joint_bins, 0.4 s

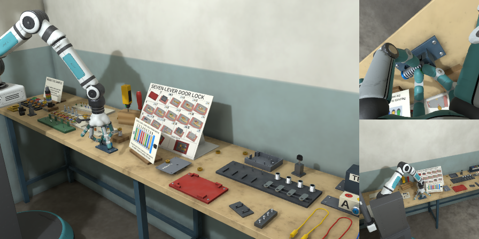R joints 67 49 99 0 32 -57, 268 -498 45, 0 0 -100, 98 -18 0, 10, tips 0 -13 133, 113 -36 129, 8 11 132, -8 10 132, -112 -36 130. Torso joints 748. Base. Camera -876 -1740 750, 77 53 -35, 55 -83 -5

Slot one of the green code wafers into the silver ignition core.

129 125 125 128 134 127 36 128 125 128 128 128 128 131 132 128 126 132 129 128 128 128 128 128 128 128
